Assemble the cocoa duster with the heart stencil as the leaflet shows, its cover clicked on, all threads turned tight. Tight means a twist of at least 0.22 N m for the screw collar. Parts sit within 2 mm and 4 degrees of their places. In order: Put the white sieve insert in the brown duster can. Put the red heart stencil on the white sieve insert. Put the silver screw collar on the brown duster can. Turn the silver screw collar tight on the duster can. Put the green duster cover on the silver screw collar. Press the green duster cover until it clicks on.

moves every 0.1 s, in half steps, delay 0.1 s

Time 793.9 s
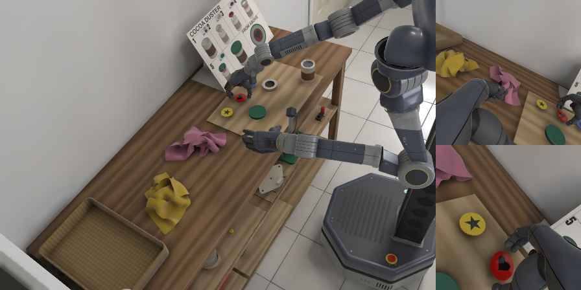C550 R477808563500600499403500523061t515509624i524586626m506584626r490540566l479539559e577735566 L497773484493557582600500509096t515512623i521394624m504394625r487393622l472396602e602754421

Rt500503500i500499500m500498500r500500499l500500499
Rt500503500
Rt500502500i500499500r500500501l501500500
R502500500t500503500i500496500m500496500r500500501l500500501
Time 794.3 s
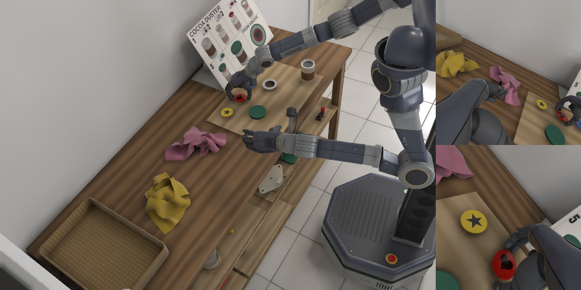C550 R477809563500600500403500523056t515512624i524584626m506583626r490540565l479539559e577735566 L497773484493557582600500509096t515512623i521394624m504394625r487393622l472396602e602754421

Rt500504500m500495500
Rt500504500i500495500m500495500
Rt500503500i500495500
Rt500502500i500498500l501500499
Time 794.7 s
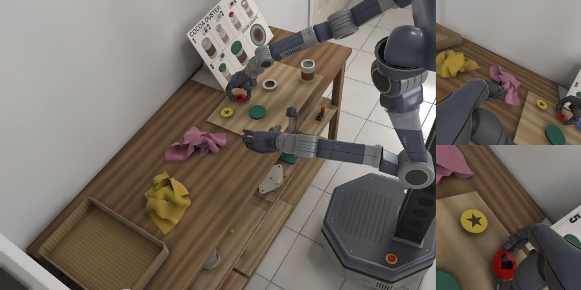C550 R477809563500600500403500523048t515516624i524579626m506578626r490540566l478539560e577735566 L497773484493557582600500509096t515512623i521394624m504394625r487393622l472396602e602754421

Rt500502500m500498500r500500498l501500498
R504494501t500503500i500499500
R504476501m500497499r500501498l500500498
R506456501r500501498e510496524
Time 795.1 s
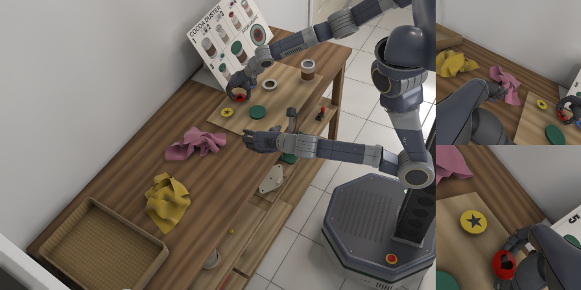C550 R477807563500600500403500523046t515516625i524578626m506577626r490540564l479539558e578735567 L497773484493557582600500509096t515512623i521394624m504394625r487393622l472396602e602754421

R520438504t500503499
R539432509
R566444514
R590460521
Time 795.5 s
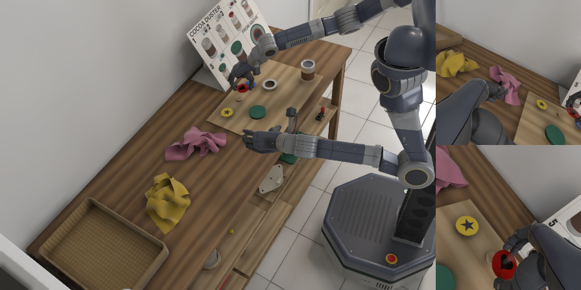C550 R485794565499600500403499523045t515516624i524577626m506576625r490541563l479539557e588739575 L497773484493557582600500509096t515512623i521394624m504394625r487393622l472396602e602754421

R599472525
R601478527e592538511
R601484527
R601484525
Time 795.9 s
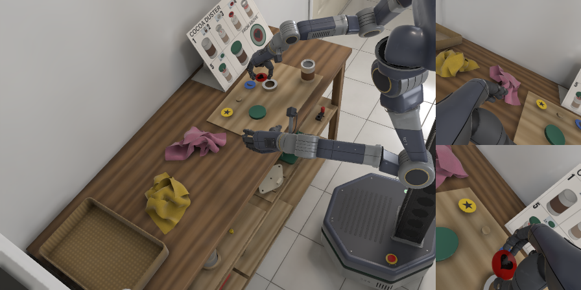C550 R506789571499600500403499524045t515516624i524577626m506576625r490541563l479539557e609748578 L497773484493557582600500509096t515512623i521394624m504394625r487393622l472396602e602754421

R603484525
R603482525
R601482525e576528441
R599484525
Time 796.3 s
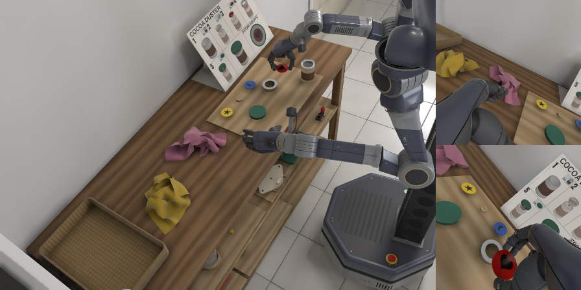C550 R528785577499600500403499524045t515516624i524577626m506576625r490541563l479539557e629756567 L498773484493557582600500509096t515512623i521394624m504394625r487393622l472396602e602754421

R595486524
R590488521
R572494516
R551500511
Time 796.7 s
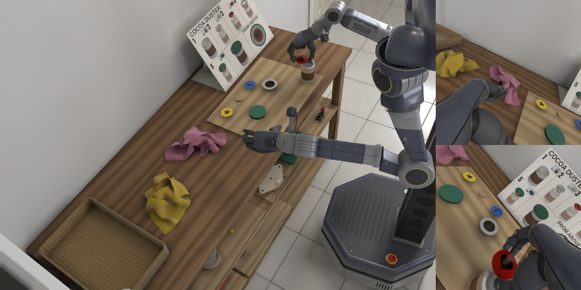C550 R545782582499600500403499524045t515516624i524577626m506576625r490541563l479539557e634760548 L498773484493557582600500509096t515512623i521394624m504394625r487393622l472396602e602754421

R529502505
hold
hold
hold
